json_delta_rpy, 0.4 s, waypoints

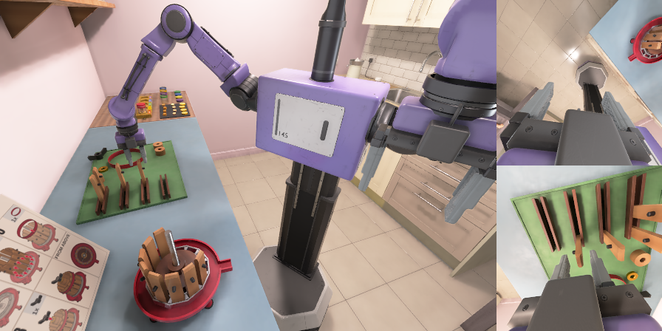R 357 -566 983, 0 0 -100, 86 -52 0, 40. L 389 260 1267, 0 0 -100, 0 -100 0, 94. Base. Camera 710 216 1468, -68 -48 -56, -59 81 2

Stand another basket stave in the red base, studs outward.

{"right": {"position": {"x": -0.5, "y": -0.3, "z": -18.7}, "rotation": {"roll": -0.4, "pitch": -0.5, "yaw": 0.1}, "grip": 0.28}, "left": {"position": {"x": -0.6, "y": -0.2, "z": 0.1}}, "base": {"forward": 0.2, "left": 0.0, "turn_left": 0.0}}
